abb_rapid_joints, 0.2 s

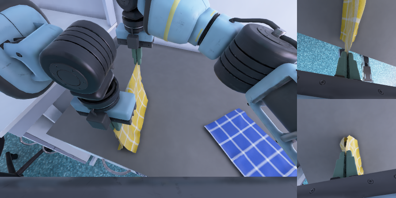R joints 119 -6 -77 49 81 -100 65, 600 39 948, 0 1 -100, -19 -98 0, 2. L joints 127 30 -87 130 99 -91 89, 342 84 947, 0 0 -100, -21 -98 0, 2. Torso joints 373. Base. Head 0 54. Camera 199 0 1265, 58 0 -81, 0 -100 0
T_ROB_R: MoveAbsJ [119.1,-5.7,-76.6,49.1,81.1,-99.7,65.0], vmax, fine, tool0;
T_ROB_R: g_MoveTo 2.4;
T_ROB_L: MoveAbsJ [127.2,29.9,-87.1,130.4,99.4,-90.7,88.9], vmax, fine, tool0;
T_ROB_L: g_MoveTo 2.4;
Set_torso [373.3];
Set_base [0.0,0.0,0.0];
Set_head [-0.1,54.5];

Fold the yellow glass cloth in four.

T_ROB_R: MoveAbsJ [120.2,-7.5,-75.9,46.6,81.1,-100.5,66.8], vmax, fine, tool0;
T_ROB_R: g_MoveTo 0.0;
T_ROB_L: MoveAbsJ [128.0,34.0,-85.4,131.7,101.4,-92.1,83.9], vmax, fine, tool0;
T_ROB_L: g_MoveTo 0.0;
